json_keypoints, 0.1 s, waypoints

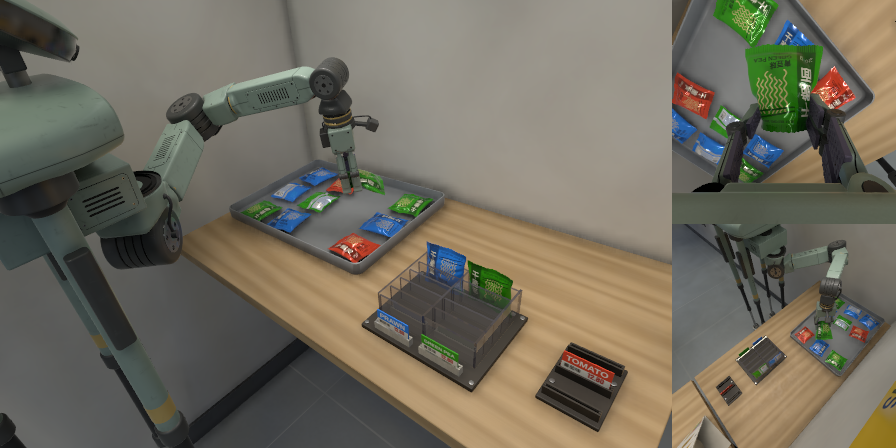R 694 -84 977, 12 1 -99, -70 -71 -9, 57. Base. Camera 41 -764 1438, 55 64 -53, 70 -70 -12
{"arm": {"points": [679.0, -84.4, 1096.1, 720.5, -56.4, 980.5, 666.9, -110.7, 973.5]}, "base": [0.0, 0.0, 0.000]}

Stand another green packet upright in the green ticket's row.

{"arm": {"points": [645.1, -150.9, 1120.4, 713.2, -137.0, 1015.4, 643.9, -162.3, 995.0]}}
